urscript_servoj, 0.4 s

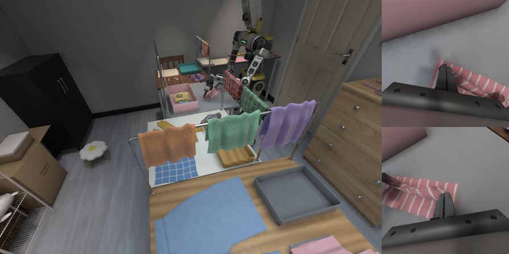R joints 7 11 -64 107 -30 -94 80, 343 -48 820, 62 -22 -75, -33 -94 0, 2. L joints 28 14 -38 84 26 -79 6, 502 87 819, 30 -17 -94, -50 -87 0, 1. Torso joints 486. Base. Camera 885 1452 1583, -12 -76 -64, -98 21 -6
servoj([0.1159, 0.1944, -1.1128, 1.8695, -0.5229, -1.6463, 1.3948]) # right
rq_move(251) # right
servoj([0.4875, 0.2462, -0.6718, 1.4736, 0.4452, -1.3703, 0.1040]) # left
rq_move(254) # left
set_torso([0.486])
set_base([0.000, 0.000, 0.0000])

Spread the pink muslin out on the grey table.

servoj([0.1031, 0.1770, -1.1191, 1.8198, -0.5507, -1.6308, 1.4344]) # right
rq_move(247) # right
servoj([0.4995, 0.2379, -0.6809, 1.4247, 0.4582, -1.3547, 0.0687]) # left
rq_move(255) # left
